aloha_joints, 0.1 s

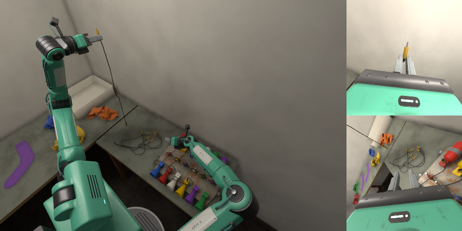R joints 116 17 -124 98 -8 23 -30, 563 122 252, -3 80 -60, 77 -36 -52, 27. L joints 126 65 -51 97 66 -93 -127, 482 491 791, 98 14 -16, 20 -88 42, 10. Torso joints 628. Base. Camera 154 -285 1145, 48 44 -76, 69 -73 1
[2.208, 1.136, -0.897, 1.700, 1.144, -1.623, -2.221, 0.09, 2.030, 0.294, -2.159, 1.711, -0.140, 0.399, -0.524, 0.24, 0.628, 0.000, 0.000, 0.000]

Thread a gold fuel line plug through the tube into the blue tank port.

[2.136, 1.223, -0.884, 1.748, 1.169, -1.557, -2.232, 0.00, 2.088, 0.282, -2.258, 1.595, -0.099, 0.676, -0.388, 0.24, 0.628, 0.000, 0.000, 0.000]
